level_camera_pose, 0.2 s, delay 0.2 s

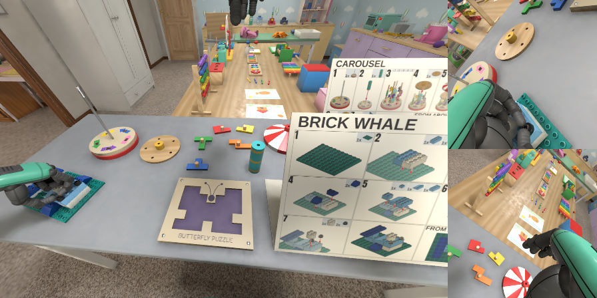R 21 14 331, 0 100 0, 8 0 100, 96, tips 15 -12 123, 21 106 124, 4 106 125, -13 107 122, -28 104 102. L -436 360 201, 1 100 0, -52 1 -85, 0, tips 18 -34 107, 19 -53 108, 7 -45 63, -11 -43 56, -22 -42 51. Base. Head 5 28. Camera 408, -2 70 72, 100 2 0
R505503333500600500508500600096t500500500i500500500m500500500r500500500l500500500 L391590300501600500448501415000t500500500i500500500m500500500r500500500l500500500 B500500500 E500500

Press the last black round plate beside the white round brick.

L392581300501600500448501415014t499512500i498485500m500501507r500501503l501502503
